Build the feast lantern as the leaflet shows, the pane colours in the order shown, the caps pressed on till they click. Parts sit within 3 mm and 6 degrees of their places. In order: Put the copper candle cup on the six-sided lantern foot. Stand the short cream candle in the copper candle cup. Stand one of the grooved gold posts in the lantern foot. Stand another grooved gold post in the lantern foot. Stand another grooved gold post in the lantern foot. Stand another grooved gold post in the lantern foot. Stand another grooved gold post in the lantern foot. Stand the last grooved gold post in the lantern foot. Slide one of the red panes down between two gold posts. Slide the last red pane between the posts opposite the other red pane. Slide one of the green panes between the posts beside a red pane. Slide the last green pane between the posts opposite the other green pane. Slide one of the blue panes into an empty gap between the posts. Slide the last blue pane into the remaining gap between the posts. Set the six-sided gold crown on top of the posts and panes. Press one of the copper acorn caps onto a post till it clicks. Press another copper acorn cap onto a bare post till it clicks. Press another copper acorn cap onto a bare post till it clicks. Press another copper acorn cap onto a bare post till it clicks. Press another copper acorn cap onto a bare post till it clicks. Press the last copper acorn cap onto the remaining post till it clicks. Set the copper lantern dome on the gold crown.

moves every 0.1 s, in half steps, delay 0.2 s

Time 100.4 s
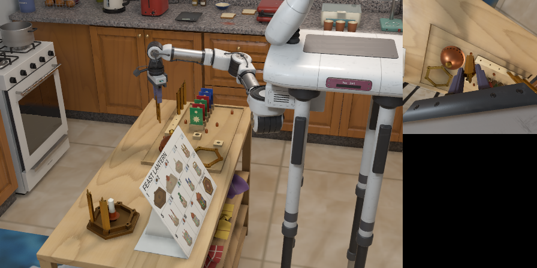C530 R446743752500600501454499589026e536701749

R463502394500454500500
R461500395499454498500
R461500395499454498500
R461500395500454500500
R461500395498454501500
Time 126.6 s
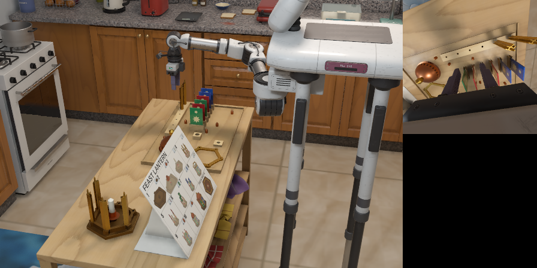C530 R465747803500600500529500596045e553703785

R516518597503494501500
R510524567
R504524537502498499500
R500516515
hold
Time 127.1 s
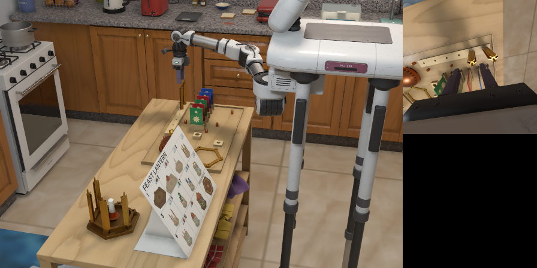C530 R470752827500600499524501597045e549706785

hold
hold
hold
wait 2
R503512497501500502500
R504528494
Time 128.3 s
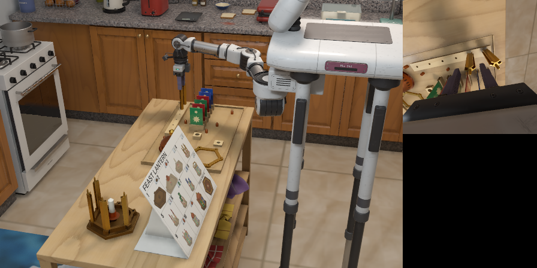C530 R471761828500600500524500597045e551711786

hold
R500500500
R500500500503500501460
R500500500502500499460
R500500500500502500460
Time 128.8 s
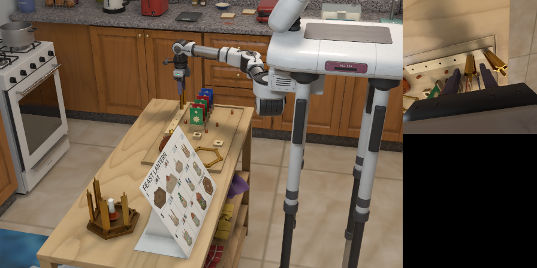C530 R471766828500600500524500597045e551713786

R498500501498500501460
R500500500500500500500
R500500500
hold
hold
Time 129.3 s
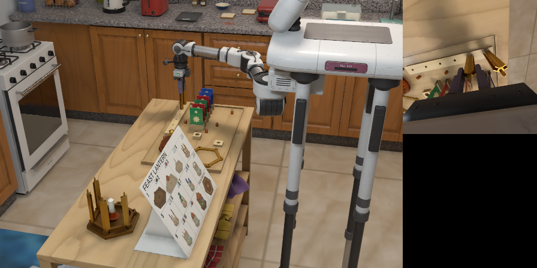C530 R471766828500600501524499597026e551713786

hold
hold
R500484500
R500464500
R500434500
R500410496
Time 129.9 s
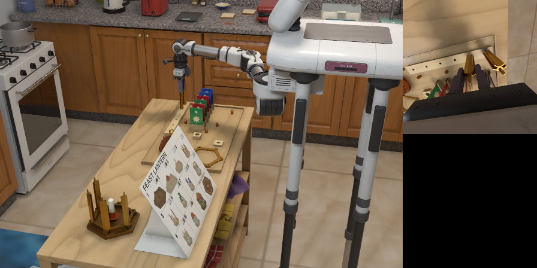C530 R471764828500600501525499597026e551712786

R496392480500498500500
R491392458500496500500
R486408430500494500500
R483432405500492500500e507470495
R480460389499490498500
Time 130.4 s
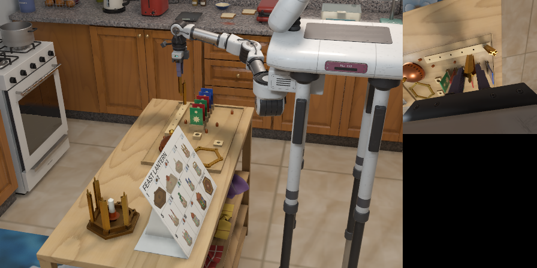C530 R469739821499600501523499597026e550700784

R479482381497490499500
R478500379497490499500
R478508377498490501500
R478512377498490501500
R478512377498490501500
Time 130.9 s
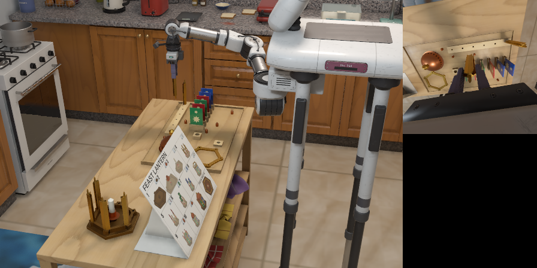C530 R464731791499600501514499599026e552695783

R478514377499490498500
R478514377499490498500
R478512377498490501500
R476510378498490501500
R477510380498488501500
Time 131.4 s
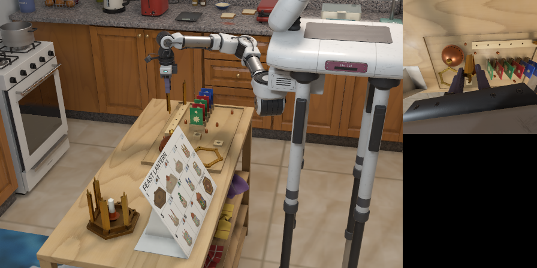C530 R457735758500600501504499600026e545694781

R477512380500488500500
R478512379500490500500
R478512379500490500500e425498466
R477512380498490501500e423500460
R477512380498490501500e420500453
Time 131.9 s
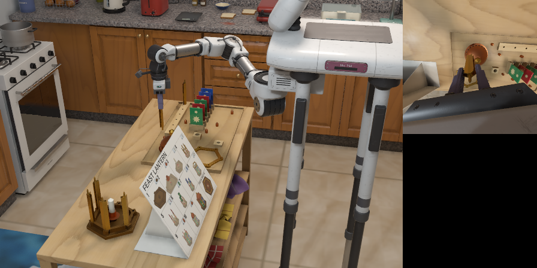C530 R451738725499600501494499600026e528691775

R478510379498490501500
R478510379500490500500
R477510380500490500500
R477512380498490501500
R477512380498490501500
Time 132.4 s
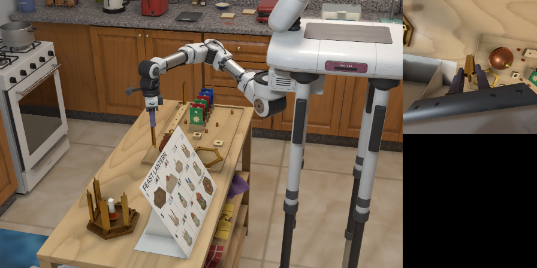C530 R445741692499600501485499599026e507690762

R477510380498490501500
R477510380500490500500
R478512379500488500500
R478512379499490503500
R477514380499490503500
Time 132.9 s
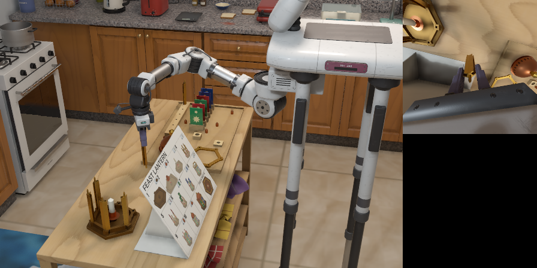C530 R438744659500600500476500597026e488691739

R477520380498490501500
R476526384500490500500
R479536396501490502500
R484544414499492503500
R489542446
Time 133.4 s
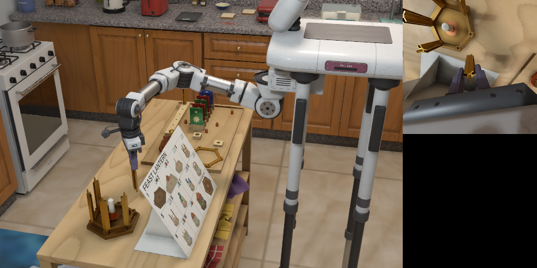C530 R432749627500600500466500594026e476694710

R492534475498498501500
R497520493
hold
R500500500
hold
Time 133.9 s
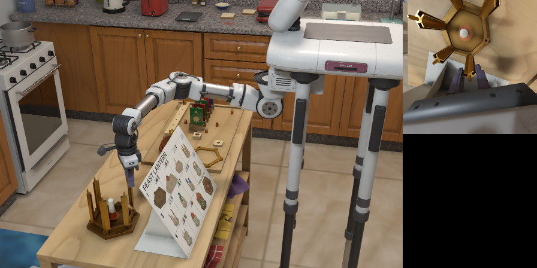C530 R430758617499600499464500593026e474700697

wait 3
R499506503
R497512503
R497514503
R498514501
R500514500
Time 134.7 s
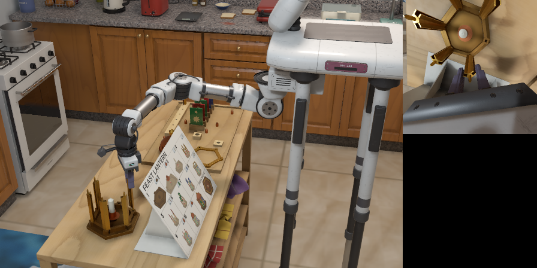C530 R430760617499600499463500593026e474701697

R500516500
R500516500
R500514500
R500508500
hold
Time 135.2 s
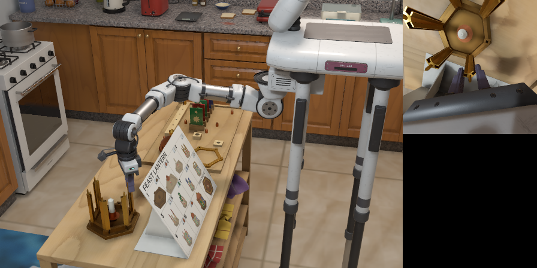C530 R430764617499600499463500593026e473703697

hold
R500502500500500500516
hold
hold
R500502500
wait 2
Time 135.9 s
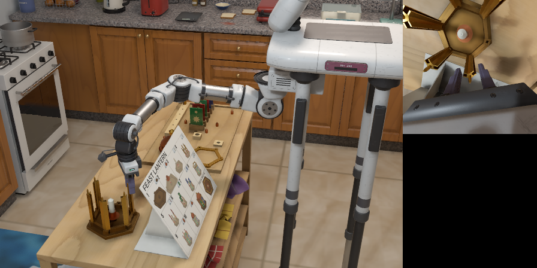C530 R430764617499600499463500593042e473703697

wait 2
R500484500
R500466500
R500450500
R500442504
R504452520500502500500
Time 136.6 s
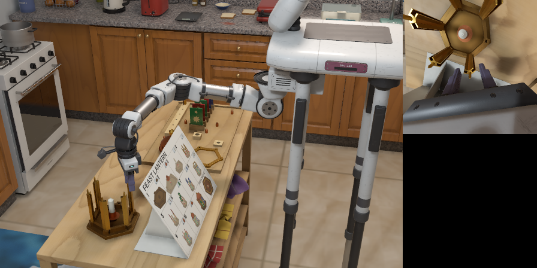C530 R430760617499600499464500593042e473702697

R509468542500504500503
R514480572500506500500
R519486598500508500500e514492598
R521490615500510500500e524492611
R523494620499510498500
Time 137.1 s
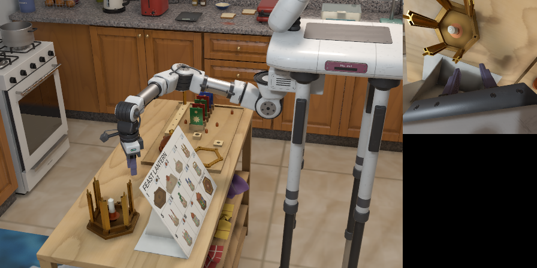C530 R432750629498600499467500594045e475696706

R523498620501508497500
R525498619501508497500
R526500621501510497500
R524498622500510500500
R523498620500510500500
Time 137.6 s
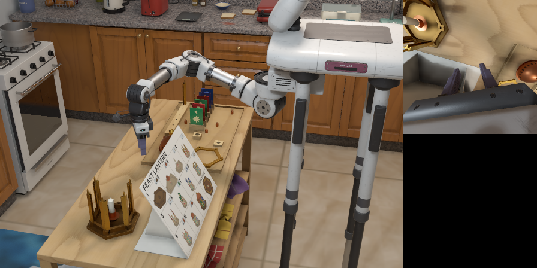C530 R438749661499600499475501597045e485693736

R523498620502510499500
R523500620501510497500
R523500620501508497500
R523498620500508500500
R523498620500510500500e579516561
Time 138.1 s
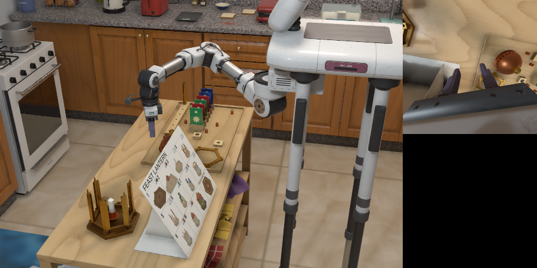C530 R445748694499600499484500599045e503693760

R523500620499510498500e578514552
R521500619501510497500e577510544
R521498619502510499500
R523498618502510499500
R523498618500508500500
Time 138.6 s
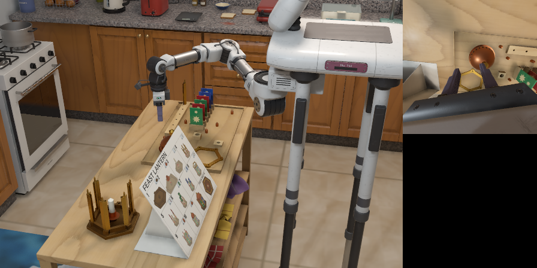C530 R451748726500600499493501600045e525696775

R523500620500508500500
R523500620500510500500
R522498621502510499500
R521498619502510499500
R523498618500510500500
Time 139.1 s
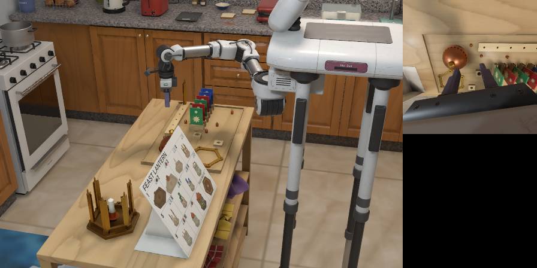C530 R458748759499600499502501600045e544698782

R523500620500510500500
R522500621502510499500
R522500621502510499500
R521498619502508499500
R521498619501508502500
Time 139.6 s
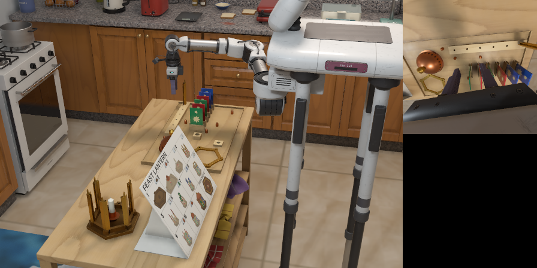C530 R464747791500600499511501599045e553700784

R522500621503510501500
R522504621502510499500
R520506617502508499500
R519512609502508499500
R515520595502508499500
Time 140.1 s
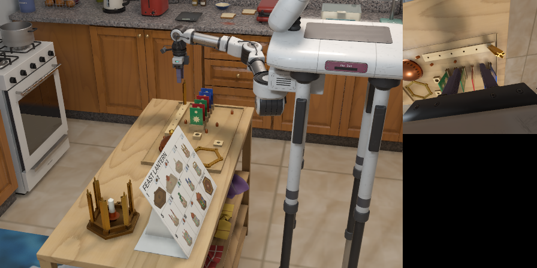C530 R471747824500600499519501598045e552702784

R510524565
R504524535503502501500
R500514515
hold
hold
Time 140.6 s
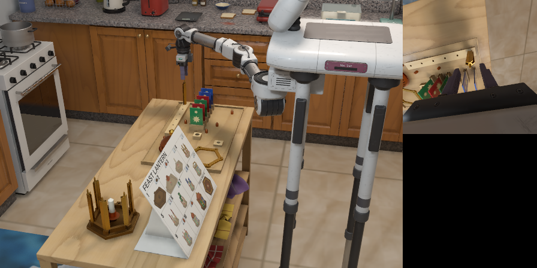C530 R474753842500600500524500597045e542705783

hold
hold
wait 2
R500514496500502500500
R500530496
R501544497
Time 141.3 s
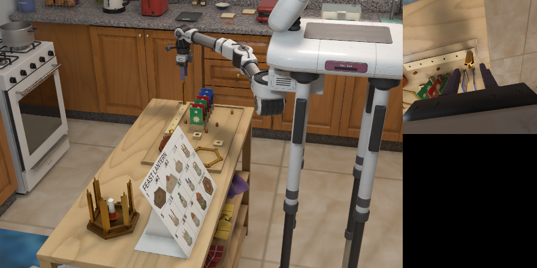C530 R474753842500600500524500597045e542705783

R502552499
R502548499
R499536498501500502500
R499518498
R500506500
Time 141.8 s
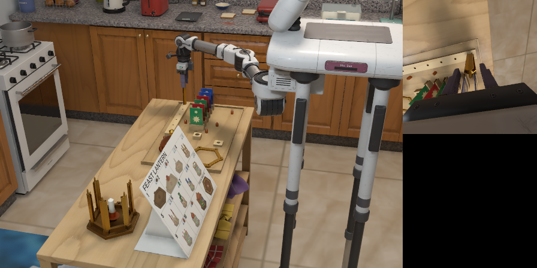C530 R474764842500600500524500597045e545711785

hold
R500500500500500500460
R500500500500500500460
R500500500500500500460
R500500500500500500460
R500500500500500500471
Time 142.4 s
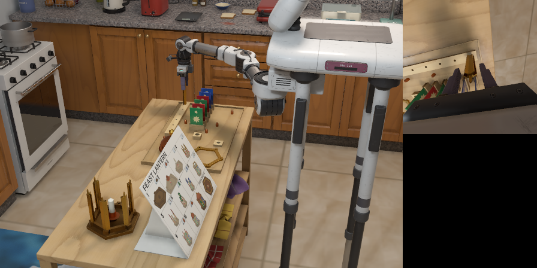C530 R474766842499600501525500597036e546712785

hold
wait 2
R500484500
R500468500
R500452500
R498446496
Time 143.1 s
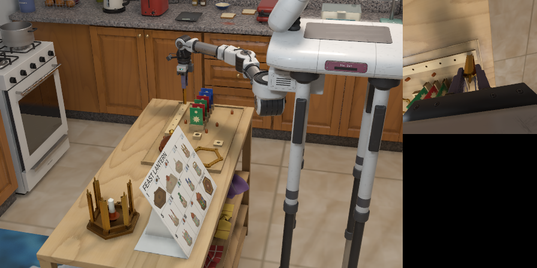C530 R474764842499600501525500597026e546711785

R492454482500496500500
R486472460502490499500
R477482434499484498500
R469488413499480498500
R463492399500478500500
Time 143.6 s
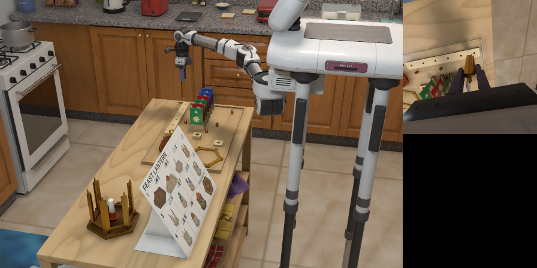C530 R472754836499600502520499598026e546706784

R461494389498476501500e507500501
R460496387498474501500
R460500387498474501500
R460500387499474498500
R459498385499474498500
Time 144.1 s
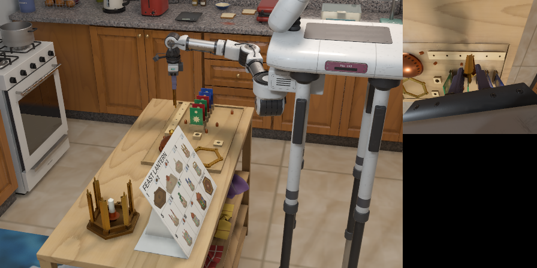C530 R462752807499600501498499600026e549704785

R457498386498474501500
R458500387498474501500
R458500387500474500500
R458500387500474500500
R460500387498474501500
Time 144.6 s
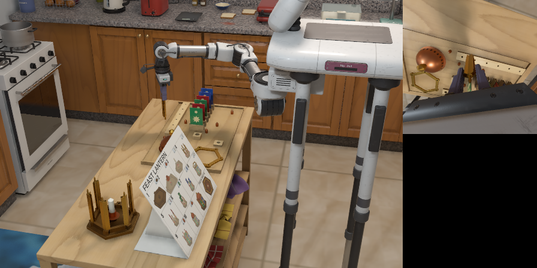C530 R450752777500600501473499596026e542703783

R460500387498474501500
R458498387500474500500
R458498387500474500500
R458500387500474500500e426504463
R459500389500474500500
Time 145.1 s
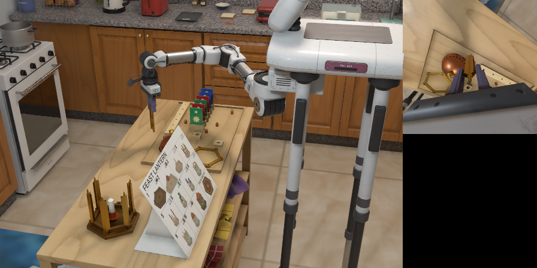C530 R439752746500600501451499587026e526702777

R458500387498474501500
R460500387498476501500
R462500386500474500500
R463500388500474500500
R465500384500474500500
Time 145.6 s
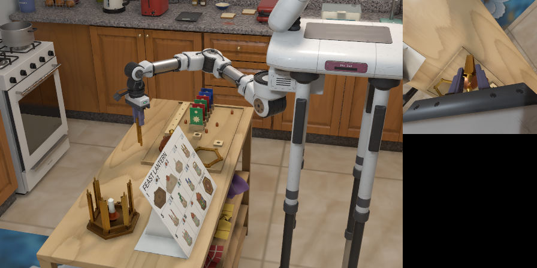C530 R428752715500600500432500573026e506702765

R469498383498474501500
R474498383499474503500
R478500384501474502500
R482500382500474500500
R485500381498474501500
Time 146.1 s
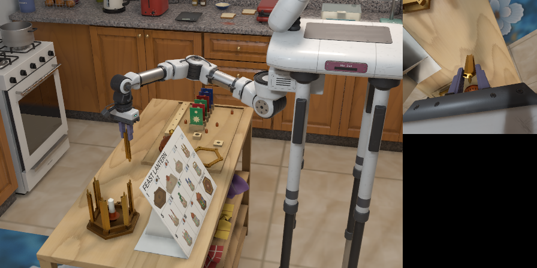C530 R419752684500600500416500554026e488702746

R492500380498474501500
R494500381501474502500
R496502380501474502500
R498506384500476500500
R499514397498478501500
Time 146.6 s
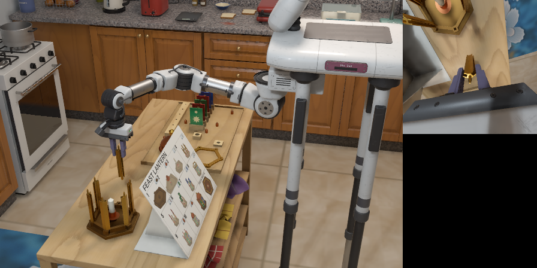C530 R416752651500600500405499532026e477702722

R498520416498482501500
R499524444498488501500
R499524470500494500500
R500516489
hold
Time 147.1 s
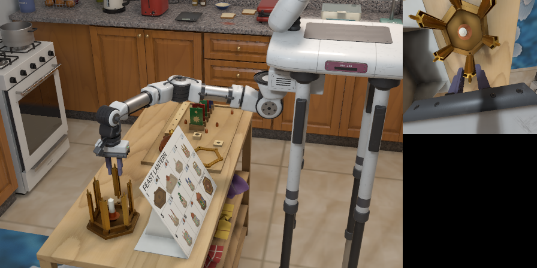C530 R416757629500600500401500516026e473705700

hold
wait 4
R498506501498498501500
R499512503
R499514503
R500514500
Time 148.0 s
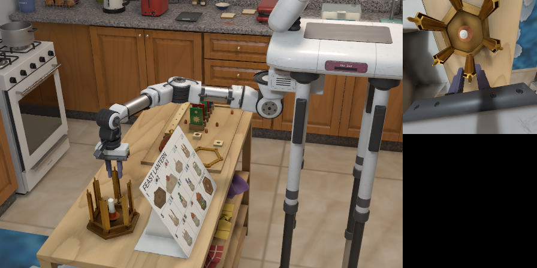C530 R416758629500600500401500515026e473706699

R500514500
R500516500
R500518500
R500516500
R500508500
